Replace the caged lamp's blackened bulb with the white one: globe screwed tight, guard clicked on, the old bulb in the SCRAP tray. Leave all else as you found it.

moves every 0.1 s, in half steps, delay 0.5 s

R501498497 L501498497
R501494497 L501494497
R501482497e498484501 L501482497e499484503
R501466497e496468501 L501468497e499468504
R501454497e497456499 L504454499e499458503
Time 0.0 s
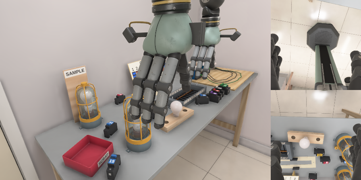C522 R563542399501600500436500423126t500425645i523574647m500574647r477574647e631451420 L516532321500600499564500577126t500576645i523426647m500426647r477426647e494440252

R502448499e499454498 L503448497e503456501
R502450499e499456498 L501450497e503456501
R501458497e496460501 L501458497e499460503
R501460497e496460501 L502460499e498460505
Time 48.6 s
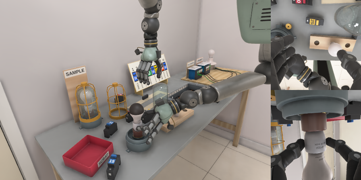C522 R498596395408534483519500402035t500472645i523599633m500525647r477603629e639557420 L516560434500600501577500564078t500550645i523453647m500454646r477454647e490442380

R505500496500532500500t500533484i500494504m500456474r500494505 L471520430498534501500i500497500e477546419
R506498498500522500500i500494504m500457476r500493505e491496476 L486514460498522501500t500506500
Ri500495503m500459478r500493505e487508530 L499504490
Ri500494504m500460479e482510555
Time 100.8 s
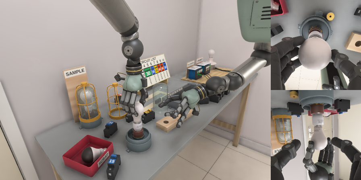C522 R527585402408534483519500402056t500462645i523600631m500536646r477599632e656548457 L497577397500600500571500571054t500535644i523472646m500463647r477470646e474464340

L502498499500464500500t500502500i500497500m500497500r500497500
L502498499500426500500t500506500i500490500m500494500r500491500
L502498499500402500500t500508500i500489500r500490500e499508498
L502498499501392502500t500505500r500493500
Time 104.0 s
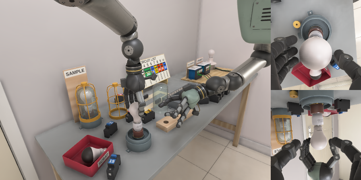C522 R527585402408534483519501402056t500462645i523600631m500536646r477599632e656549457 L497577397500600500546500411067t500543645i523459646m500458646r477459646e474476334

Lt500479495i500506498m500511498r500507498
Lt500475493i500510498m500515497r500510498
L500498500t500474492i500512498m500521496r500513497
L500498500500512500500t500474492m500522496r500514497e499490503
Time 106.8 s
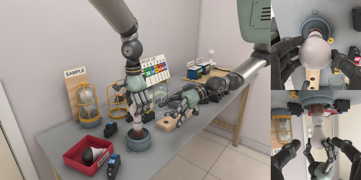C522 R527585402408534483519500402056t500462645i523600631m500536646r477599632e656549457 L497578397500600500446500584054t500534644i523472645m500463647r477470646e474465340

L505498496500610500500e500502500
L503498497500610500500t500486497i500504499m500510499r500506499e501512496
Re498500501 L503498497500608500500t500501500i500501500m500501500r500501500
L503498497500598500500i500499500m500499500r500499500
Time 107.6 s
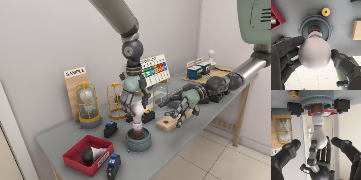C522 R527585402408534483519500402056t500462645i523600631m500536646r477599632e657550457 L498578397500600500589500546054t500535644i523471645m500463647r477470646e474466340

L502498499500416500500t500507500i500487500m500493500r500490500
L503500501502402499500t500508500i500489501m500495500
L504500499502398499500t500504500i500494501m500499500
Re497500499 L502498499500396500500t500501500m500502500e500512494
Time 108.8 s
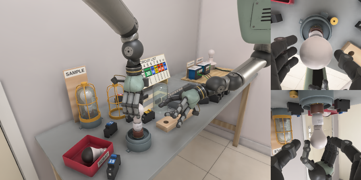C522 R527585402408534483519501402056t500462645i523600631m500536646r477599632e656549457 L497578397500600500529500596069t500544645i523458647m500457647r477459646e474470337

L502500499500398500500e499506498
L502498499500410500500t500496500i500503500m500503500r500504500
L503498501500430500500t500493500i500507500m500507500r500507500
L503498501500454500500t500490500i500510500m500510500r500510500
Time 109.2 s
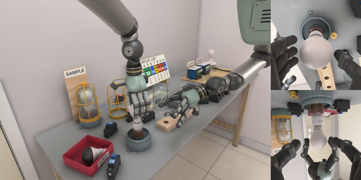C522 R527585402408534483519501402056t500462645i523600631m500536646r477599632e657550457 L498578397500600500453500588068t500544645i523458647m500458647r477459646e474473336

Lt500490500i500506500m500511500r500505500
L503498497500496500500t500501500i500505500m500501500r500505500
Lt500496499m500503499r500501500
Lt500485497i500507499m500508498r500506499
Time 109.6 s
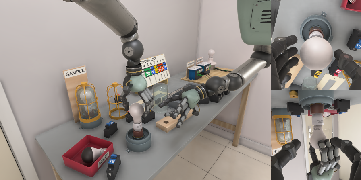C522 R527585402408534483519501402056t500462645i523600631m500536646r477599632e657550457 L497578397500600500406500533067t500543645i523459647m500458647r477459646e474475335

L504500499500512500500t500474493i500511497m500514497r500511497
L504500499500532500500t500471492i500512497m500516497r500512497
L504498499500558500500t500471492i500512497m500518497r500511498
L506498498500584500500m500519497
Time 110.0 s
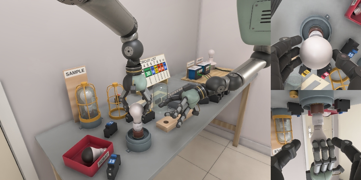C522 R527585402408534483519501402056t500462645i523600631m500536646r477599632e657550457 L497578397500600500401500513057t500538645i523467647m500464647r477467646e474476335

L506498498500600500500e501488508
L504498499500602500500m500519496
L504498499500602500500
L506498498501604502500e500482511
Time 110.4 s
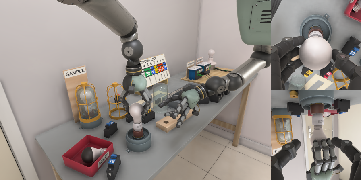C522 R527585402408534483519500402056t500462645i523600631m500536646r477599632e657550457 L497578397500600500403500523054t500536644i523472646m500464647r477472645e474476334

L504498499501602502500
L504498499498602501500
L504498499498604501500
L504498499500602500500
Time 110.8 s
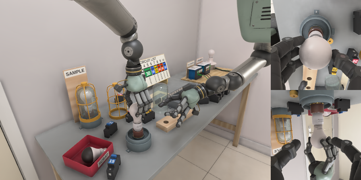C522 R527584402408534483518500402056t500462645i523600631m500536646r477599632e656548457 L497578397500600500440500580054t500535644i523472646m500464647r477472646e474474335

L502498499500590500500
L502498499500570500500
L502498499500558500500e500486506
L500498500501556502500
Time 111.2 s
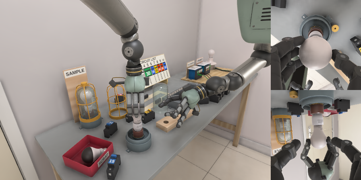C522 R527585402408534483519500402056t500462645i523600631m500536646r477599632e656549457 L497578397500600500513500599054t500535645i523472646m500464647r477472646e474470337

L499498503501554502500i500516497r500505499
L496498506500552500500t500473492i500518496r500501499
L495498510502540499500t500475492r500498500
L497496510503522501500t500476493m500518497r500496501
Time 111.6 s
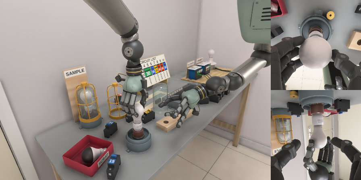C522 R527585402408534483519501402056t500462645i523600631m500536646r477599632e656549457 L498578397500600500570500571054t500535644i523471646m500464647r477474646e474469338

hold
Lt500477494i500518496
L497496510m500518497r500499500
L497496510503512501500t500469489i500522494m500522495r500505498
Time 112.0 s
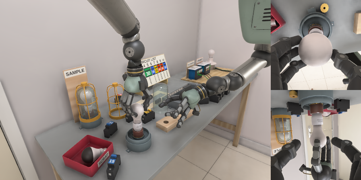C522 R527585402408534483519501402056t500462645i523600631m500536646r477599632e656549457 L498578395500600499591500542052t500534645i523467647m500464647r477480645e474467339

L497496510503524501500t500467488i500523494m500523495r500506498
L497496510503532501500i500524494m500524495
L497496510501534502500
L498496511501530502500
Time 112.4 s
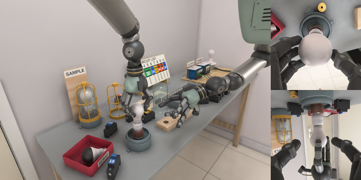C522 R527585402408534483519501402056t500462645i523600631m500536646r477599632e656549457 L498578395500600499594500535052t500534644i523467647m500464647r477477645e474467339

Lr500501500
Lt500469489m500523495r500499501
hold
Lt500470490i500524494m500522495r500498501
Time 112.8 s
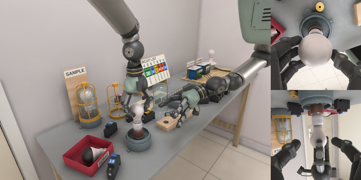C522 R527585402408534483519501402056t500462645i523600631m500536646r477599632e656549457 L498579395500600499597500524052t500534644i523467647m500464647r477479644e474466339

Lt500484496i500512498m500511498r500499500
L498496513502504499500t500499500i500501500m500501500r500500499
L498496513503500501500t500501500i500499500m500499500r500499500
L498496513503498501500
L500496513503496501500t500500499i500499500m500499500r500498500
L500496513503494501500t500501500i500499500r500497500
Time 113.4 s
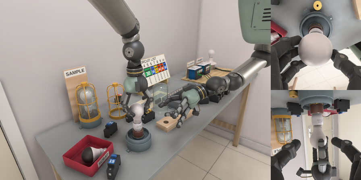C522 R527585402408534483519501402056t500462645i523600631m500536646r477599632e656549457 L498579395500600499599500515052t500534644i523467647m500464647r477481645e474466340

L498490513503494501500t500504500i500495500m500495500r500493500
L498482513503492501500t500509501i500492500m500491500r500482502
L500466511502488499500t500513500i500490500m500489500r500472501
L504448505500480500500t500513500i500489499m500490499r500469499e502466493
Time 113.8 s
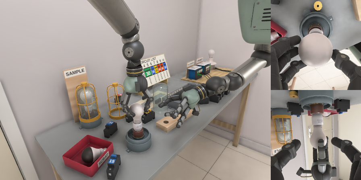C522 R527585402408534483519501402056t500462645i523600631m500536646r477599632e656549457 L498579395500600499598500517056t500536644i523465647m500463647r477481644e474466340

L509440507500474500500t500512500i500489500m500490500r500481500
L513440519500468500500t500511500i500489500m500490500r500490500
L522452537500464500500t500511500i500489500m500489500r500494501
L529470558500464500500
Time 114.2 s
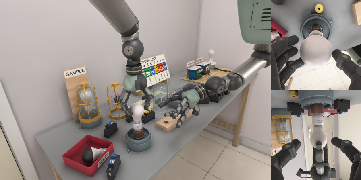C522 R527585402408535483518501402056t500462645i523600631m500536646r477599632e656549457 L497576397500600500597500523068t500541645i523459647m500456647r477469646e474466339

L534486573500466500500i500496500m500497500
L539494580500466500500t500502500
L542498583500464500500m500502500
L542498581500464500500
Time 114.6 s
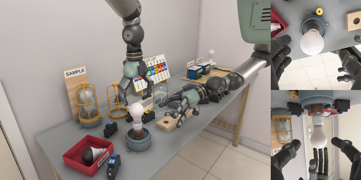C522 R527585402408534483519501402056t500462645i523600631m500536646r477599632e657549457 L499564400500600500590500543094t500555645i523446647m500444647r477444646e474459339

L541498579501464502500e528502585
L541498579503466501500
L542498581502466499500
L542500581500464500500e543494580
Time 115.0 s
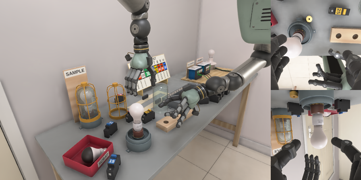C522 R527585402408534483518500402056t500462645i523600631m500536646r477599632e656549457 L507561416500600500576500565104t500561645i523440647m500439647r477441647e476458354

L540498581500464500500e549488578
L540498581503464501500
L538506576503466501500
L536514572500466500500
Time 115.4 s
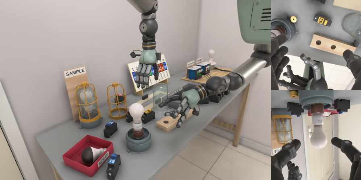C522 R527585402408534483519501402056t500462645i523600631m500536646r477599632e656549457 L515561434500600500556500583103t500561645i523440647m500440647r477441647e482460373

L531524563500468500500
L524530551503472501500
L519530536503478501500
L512522521502486499500
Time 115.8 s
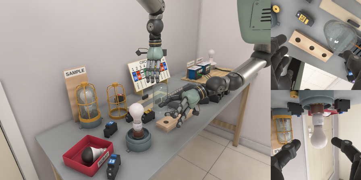C522 R527585402408534483518500402056t500462645i523600631m500536646r477599632e657549457 L524562452500600500531500595103t500561645i523440647m500440647r477441647e492460390

L507512508502492499500
L503502501
hold
hold
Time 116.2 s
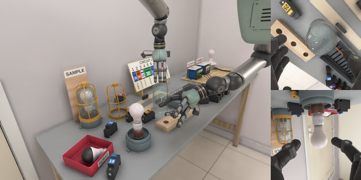C522 R527585403408534483518500402056t500462645i523600631m500536646r477599632e657549457 L530567465500600500508500600103t500561645i523440647m500440647r477441647e503466402

hold
hold
L499498496
L498500494
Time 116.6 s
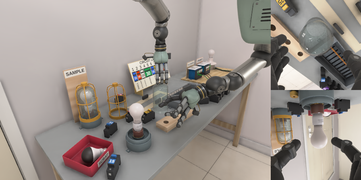C522 R527585402408534483519500402056t500462645i523600631m500536646r477599632e657549457 L532570468500600500503500600103t500561645i523440647m500440647r477441647e506469404

hold
L501498496
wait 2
L499510498
L501524497t500498500i500501500m500501500r500502500
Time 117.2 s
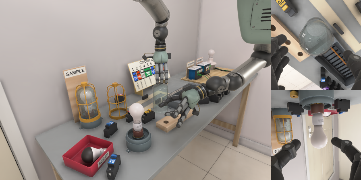C522 R527585402408534483519500402056t500462645i523600631m500536646r477599632e657549457 L531570467500600500503500600103t500561645i523440647m500440647r477441647e506469404

L501546496t500495500i500505500m500505500r500505500
L501562496t500491500i500508500m500508500r500509500
L501564497t500489500i500510500m500510500r500511500
L499554498t500491500i500511500m500511500r500511500
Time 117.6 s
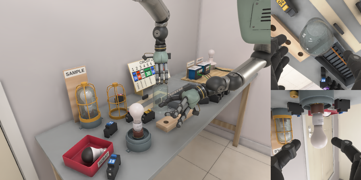C522 R527585402408534483519500402056t500462645i523600631m500536646r477599632e657549457 L531570467500600500503500600103t500561645i523440647m500440647r477441647e506469404

L499536496t500500501i500510500m500505500r500505500
L501518496t500507500i500505500m500499500r500505500
Lt500501500i500501500m500502500r500502500
L501502497t500490500i500503500m500506500r500505500
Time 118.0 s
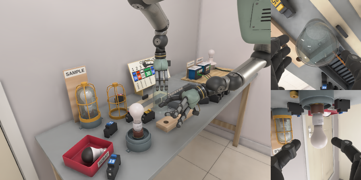C522 R527585402408534483519500402056t500462645i523600631m500536646r477599632e657549457 L532581467500600500503500600092t500556645i523446647m500446647r477447646e507475405

Lt500478499i500510499m500513499r500511499
L501498497t500477499i500511499m500514500r500512499
Lt500478498i500512499m500516499r500513499
L501496497
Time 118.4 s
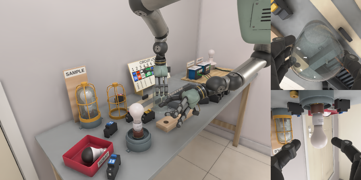C522 R527585402408534483519500402056t500462645i523600631m500536646r477599632e657549457 L531588467500600500503500600088t500556645i523456647m500450647r477455646e509481406

L501494497
L501484497500496500500t500478499
L501470497500492500500
L501446497500484500500
L499424496500476500500t500479499i500511499
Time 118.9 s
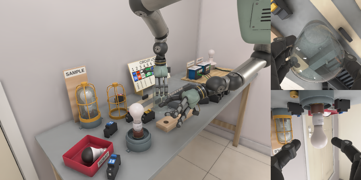C522 R527585402408534483519500402056t500462645i523600631m500536646r477599632e657549457 L531589467500600500503500600082t500552645i523458647m500452646r477458646e509481406

L499408498500472500500e490438495
Re498498501 L501400497500470500500e494424496
L504402499500470500500e501422497
L503414497500472500500e500436494
